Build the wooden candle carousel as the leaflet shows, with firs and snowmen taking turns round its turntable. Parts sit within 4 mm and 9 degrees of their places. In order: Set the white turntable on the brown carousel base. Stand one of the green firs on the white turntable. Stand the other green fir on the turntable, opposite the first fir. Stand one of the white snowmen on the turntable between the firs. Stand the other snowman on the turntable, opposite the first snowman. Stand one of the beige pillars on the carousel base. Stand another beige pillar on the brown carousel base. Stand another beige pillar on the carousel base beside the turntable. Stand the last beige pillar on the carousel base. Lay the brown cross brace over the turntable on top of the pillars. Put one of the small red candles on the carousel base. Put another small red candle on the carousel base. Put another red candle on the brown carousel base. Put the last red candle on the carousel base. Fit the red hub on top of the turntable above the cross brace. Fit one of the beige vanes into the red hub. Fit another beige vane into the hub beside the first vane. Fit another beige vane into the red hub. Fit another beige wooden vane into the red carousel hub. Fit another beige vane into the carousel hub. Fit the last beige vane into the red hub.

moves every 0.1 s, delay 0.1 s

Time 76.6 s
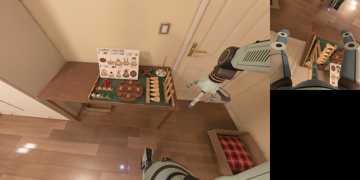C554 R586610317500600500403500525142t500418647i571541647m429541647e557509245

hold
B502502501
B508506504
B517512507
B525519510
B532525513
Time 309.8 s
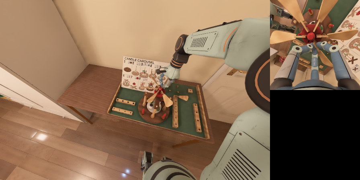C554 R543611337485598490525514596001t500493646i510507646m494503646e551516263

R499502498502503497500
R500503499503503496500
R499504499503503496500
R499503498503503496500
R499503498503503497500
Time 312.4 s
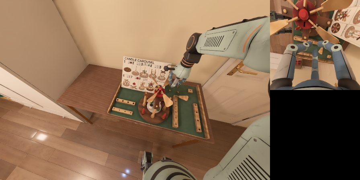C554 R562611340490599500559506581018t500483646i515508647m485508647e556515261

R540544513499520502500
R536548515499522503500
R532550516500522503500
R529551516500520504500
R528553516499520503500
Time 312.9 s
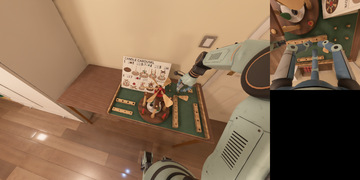C554 R581637348484599503585513551018t500483646i515508647m485509647e568528277

R527551516499520502500
R521546513499517501500
R515538509499512501500
R507528505500507500500
R502519502
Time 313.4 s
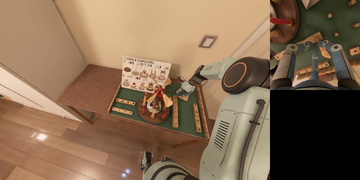C554 R591658353481598504595517527018t500483646i515508647m485509647e575542287

R500510500
hold
hold
hold
hold
R499507501
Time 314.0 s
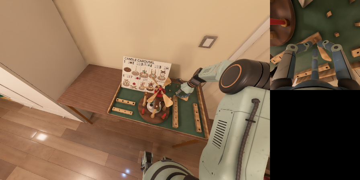C554 R592662354482598505595516526018t500483646i515508647m485509647e576545289

R499513501500500501500
R500516501
R500515500t500505500i495498500m504497500
R500510500
R500504500t500505500i495497500m504498500
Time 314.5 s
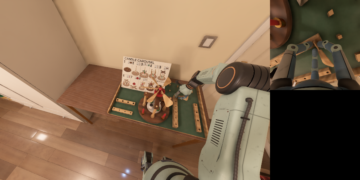C554 R591669354481598505595517526014t500485647i513507647m487507647e577549291

R500502500t500505500i499499500m505498500
Rt500505500m505498500
Rt500505500i500500499m505498500
Rt500505500m506498500
Rt500502499i495497498m504499498
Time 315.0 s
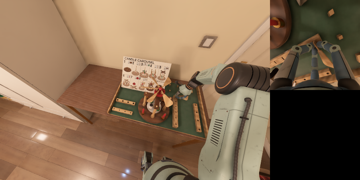C554 R591669354481598505595517526005t500492647i513507647m492504648e578550291

Rt500505497i490494496m508497495
Rt500506495i488493494m509496493
Rt500507496m509495494
Ri489494494
hold
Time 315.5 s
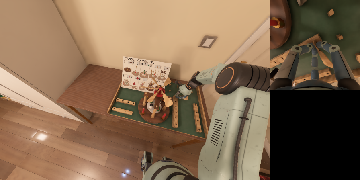C554 R591670354482598505595517526002t500493646i511506647m494503646e578550291

R500499500
R500493500
R500486499
R496478497
R490471495
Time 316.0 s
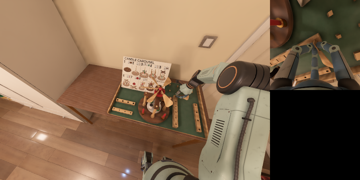C554 R591665354482598505595517526001t500493646i510506647m494502646e577548290

R482462491501500500500
R474455487502499500500m509496495
R470452485503499500500t500508496i488493494
R469452483502499500500t500509496i487492493m511495494
R468451483502499500500t500510495i486492492m512494493
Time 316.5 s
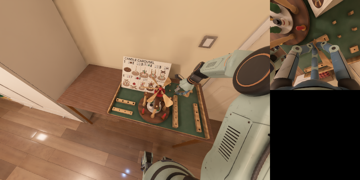C554 R577640347482598509595514528001t500493646i510506647m494503646e566526275

R468452483503499500500
R467452482503498500500
R467453481503498500500i486491492
R466453481504498499500
R465454481505498499500
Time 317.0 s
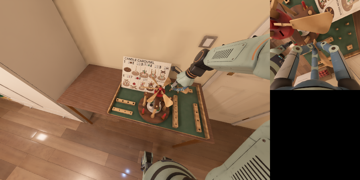C554 R559614337484597516594511532001t500493646i510506647m494503646e555511252

R464458480508500500500
R465467481511501500500
R473487485512499499500
R484507491511497498500
R492515497507497499500
